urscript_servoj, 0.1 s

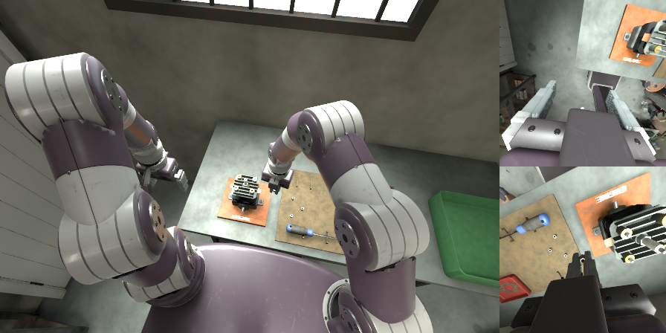R joints -29 41 26 89 -1 23 -140, 417 9 967, 1 0 -100, 17 98 0, 9. L joints 31 1 39 115 0 26 -31, 300 333 1084, -1 0 -100, 0 -100 0, 94. Torso joints 854. Base. Camera 11 17 1717, 54 11 -84, 21 -98 0
servoj([-0.5082, 0.7224, 0.4511, 1.5590, -0.0147, 0.4008, -2.4460]) # right
rq_move(230) # right
servoj([0.5396, 0.0159, 0.6750, 1.9993, -0.0036, 0.4583, -0.5330]) # left
rq_move(0) # left
set_torso([0.854])
set_base([0.000, 0.000, 0.0000])

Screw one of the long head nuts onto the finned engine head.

servoj([-0.5932, 0.6843, 0.3978, 1.5371, 0.0129, 0.5211, -2.5821]) # right
rq_move(255) # right
servoj([0.5401, 0.0157, 0.6750, 1.9994, -0.0021, 0.4579, -0.5350]) # left
set_base([0.000, 0.000, 0.0004])
